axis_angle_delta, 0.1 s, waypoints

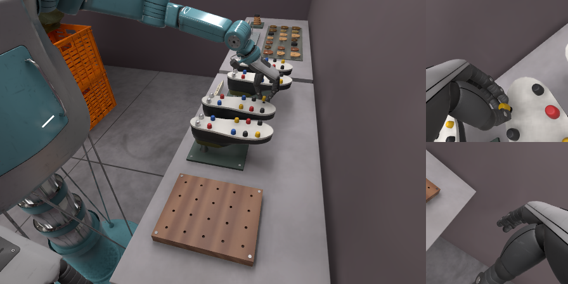R 407 -197 240, 0 0 -100, 100 0 0, 96, tips 15 -12 123, 21 106 124, 4 106 125. L 542 519 130, 0 0 -100, -98 -20 0, 8, tips 15 -34 124, 24 -57 126, 7 -56 126. Base. Camera 627 -218 586, -26 68 -68, 94 34 -1

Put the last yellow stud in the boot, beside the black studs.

right position: 0.0 0.0 0.0
left position: 0.0 0.0 -0.9; rotation: -0.01 -1.00 0.01 0.1; gripper: 0.0; thumb: 0.1 -0.8 -0.2; index: -0.1 0.4 -0.1; middle: 0.0 0.4 -0.2
base: 0.0 0.0 0.0
